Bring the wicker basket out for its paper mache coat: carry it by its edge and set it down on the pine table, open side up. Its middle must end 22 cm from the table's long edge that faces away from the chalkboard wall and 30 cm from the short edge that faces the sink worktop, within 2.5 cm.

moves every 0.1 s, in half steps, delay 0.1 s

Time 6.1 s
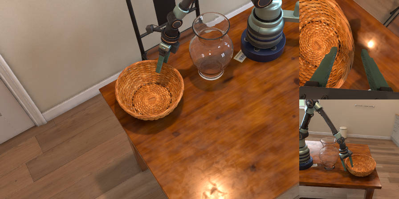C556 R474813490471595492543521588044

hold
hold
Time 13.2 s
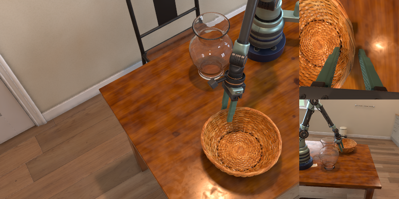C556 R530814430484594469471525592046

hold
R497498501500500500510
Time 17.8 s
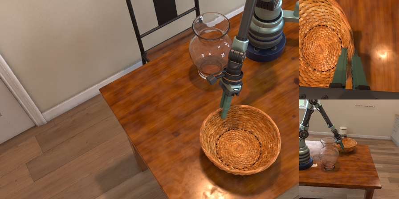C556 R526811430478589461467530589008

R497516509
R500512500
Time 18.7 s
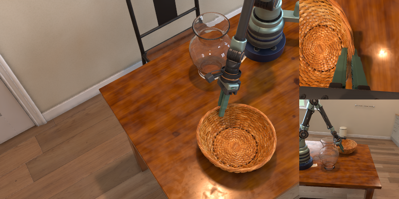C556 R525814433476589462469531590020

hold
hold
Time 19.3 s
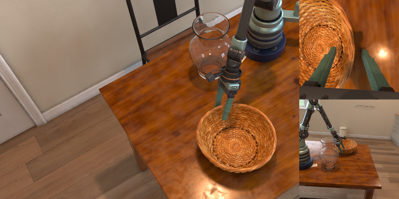C556 R525813433477589461469531590056

R517426529
R516418527
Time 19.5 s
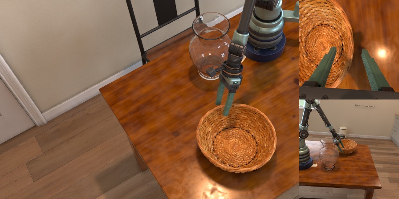C556 R527808435476589461469531590056

R512420521
R507436511
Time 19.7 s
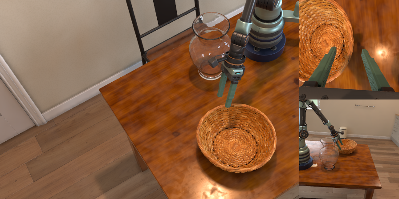C556 R528799438476589461469531590056

R504456506
R502478501
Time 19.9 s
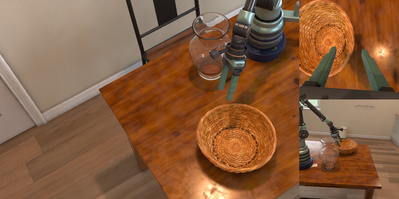C556 R529792440476589461469531590056

hold
hold
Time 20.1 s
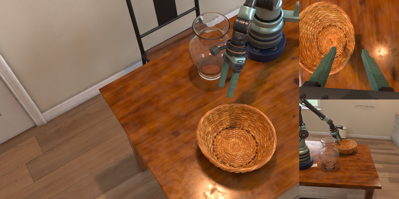C556 R529789440477589461470531590056

hold
hold
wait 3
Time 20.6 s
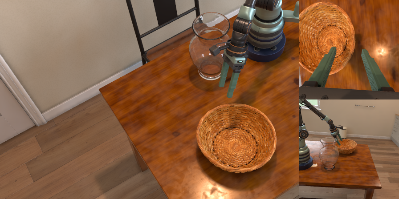C556 R529789440477589461470531590056

hold
R500498500
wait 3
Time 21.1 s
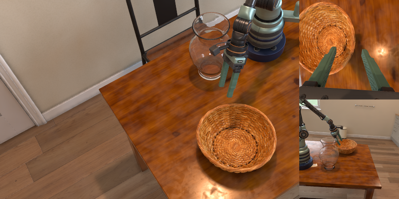C556 R529789440477589461470531590056

hold
hold
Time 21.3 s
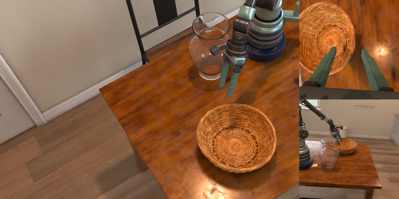C556 R529789440477589461470531590056

hold
hold
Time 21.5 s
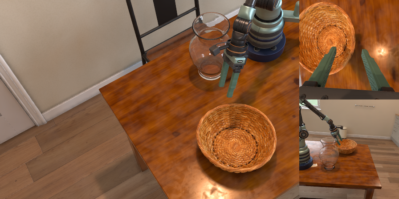C556 R529789440477589461470531590056

done
